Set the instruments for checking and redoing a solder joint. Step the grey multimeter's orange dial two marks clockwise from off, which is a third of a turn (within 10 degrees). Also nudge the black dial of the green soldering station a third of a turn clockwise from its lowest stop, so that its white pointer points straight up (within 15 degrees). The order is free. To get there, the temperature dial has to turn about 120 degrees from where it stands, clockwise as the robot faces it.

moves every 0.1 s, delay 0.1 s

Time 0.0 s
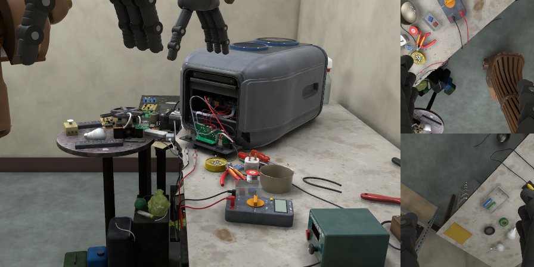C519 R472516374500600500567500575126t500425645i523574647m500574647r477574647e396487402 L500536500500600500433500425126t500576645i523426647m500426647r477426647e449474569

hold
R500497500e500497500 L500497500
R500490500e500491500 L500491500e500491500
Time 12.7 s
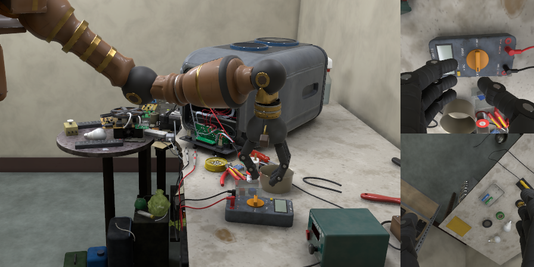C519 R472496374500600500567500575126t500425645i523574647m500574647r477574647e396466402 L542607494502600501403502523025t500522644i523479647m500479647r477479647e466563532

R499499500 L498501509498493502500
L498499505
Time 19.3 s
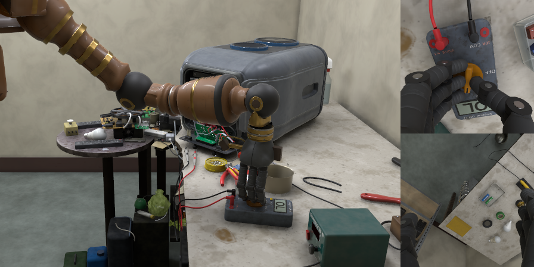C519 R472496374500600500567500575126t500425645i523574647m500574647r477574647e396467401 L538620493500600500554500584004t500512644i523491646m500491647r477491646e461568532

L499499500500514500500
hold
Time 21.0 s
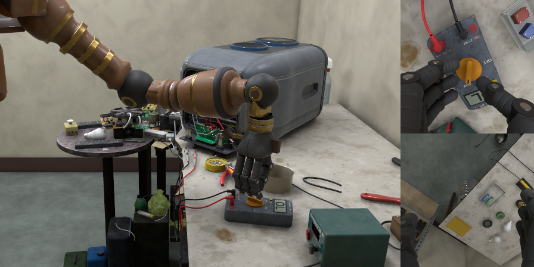C519 R472496374500600500566500575126t500425645i523574647m500574647r477574647e396467402 L536612493500600500563500577035t500527645i523474647m500474647r477474647e462566535

L476472499r500488500
L468479497
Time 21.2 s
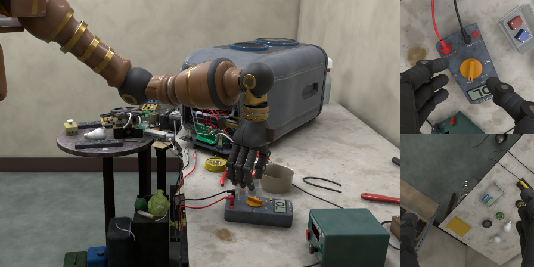C519 R472496375500600500566500575126t500425645i523574647m500574647r477574647e396467402 L531605493501600500563499577055t500537645i523465647m500464647r477465647e461566540

L464486496500500501500
L469493497
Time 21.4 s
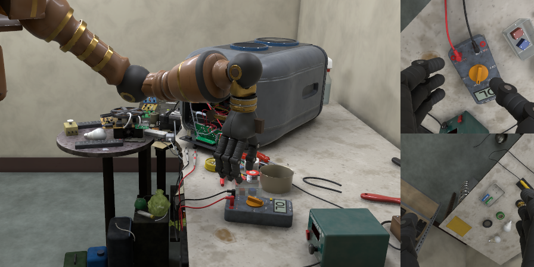C519 R472496374500600500567500575126t500425645i523574647m500574647r477574647e396467402 L524602492501600500564499577058t500539645i523463647m500463647r477463647e459566545

L478498498i500499500
L488499499
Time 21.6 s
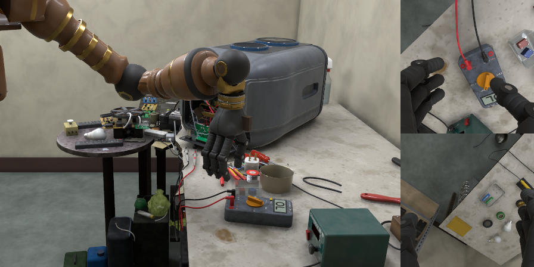C519 R472496374500600500567500575126t500425645i523574647m500574647r477574647e396467401 L519602492501600500564499577059t500539645i523463647m500462647r477463647e457566548

L496500500
L499500501
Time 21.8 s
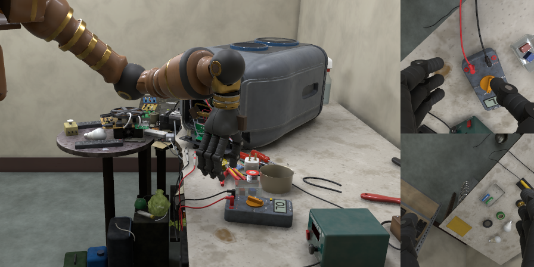C519 R472496374500600500567500575126t500425645i523574647m500574647r477574647e396467401 L518602492501600500563500577059t500539645i523462647m500462647r477463647e457566548

hold
hold
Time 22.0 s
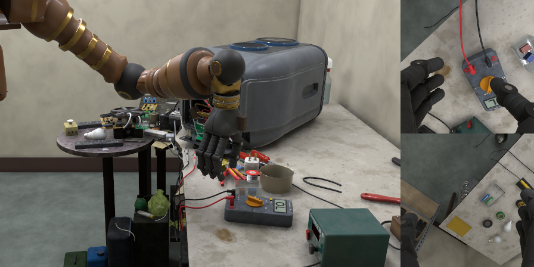C519 R472496374500600500567500575126t500425645i523574647m500574647r477574647e396467402 L518602492500600500563500577059t500539645i523462647m500462647r477463647e457565549

hold
hold
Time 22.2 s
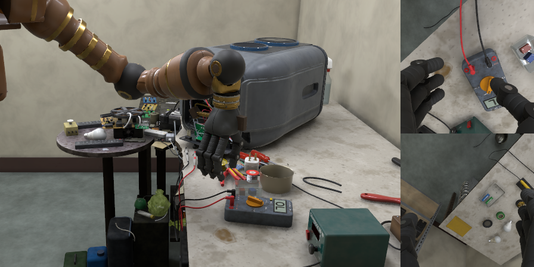C519 R472496374500600500567500575126t500425645i523574647m500574647r477574647e396467402 L517602492500600500563500577059t500539645i523462647m500462647r477463647e457565549

hold
hold
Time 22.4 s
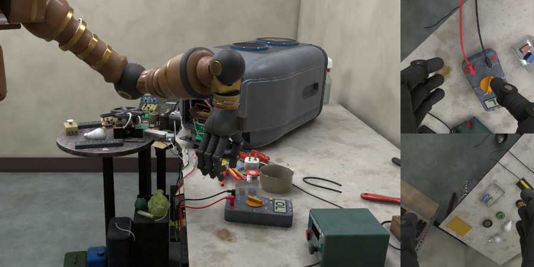C519 R472496374500600500567500575126t500425645i523574647m500574647r477574647e396467402 L517602492500600500563500577059t500539645i523462647m500462647r477463647e457565549

hold
hold
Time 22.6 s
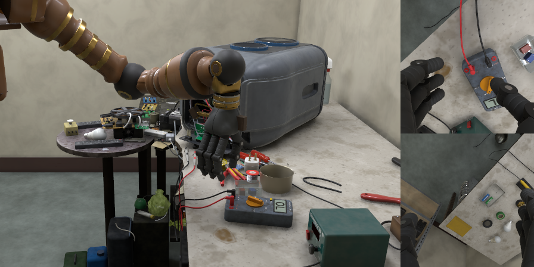C519 R472496374500600500567500575126t500425645i523574647m500574647r477574647e396467402 L518602492500600500563500577059t500539645i523462647m500462647r477463647e457565549

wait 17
L500499500
R501500501 L500500501
hold
hold
hold
L500499500
done
